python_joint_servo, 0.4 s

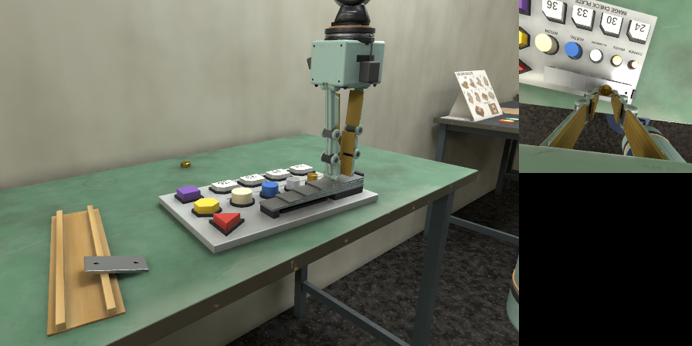R joints 53 24 138 -1 18 36, 329 -398 939, 0 -1 -100, -100 -3 0, 32. Torso joints 107. Base. Camera 891 66 1153, -58 -76 -31, -79 61 0
arm.servo_j([0.924, 0.421, 2.401, -0.014, 0.314, 0.633])
arm.gripper.move(0.032)
torso.move(0.107)
base.move(0.000, 0.000, 0.000)

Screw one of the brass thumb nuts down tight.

arm.servo_j([0.952, 0.430, 2.381, -0.008, 0.327, 0.598])
